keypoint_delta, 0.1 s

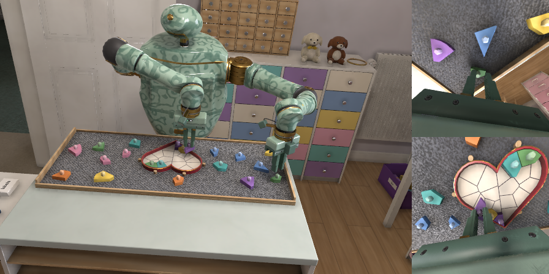R -19 661 1075, 0 100 0, -100 0 4, 13. L 289 674 974, 0 100 0, 83 0 56, 20. Base. Camera 734, 3 51 86, 100 -6 0

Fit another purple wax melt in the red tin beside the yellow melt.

R500505499496500501505500501 L499502498
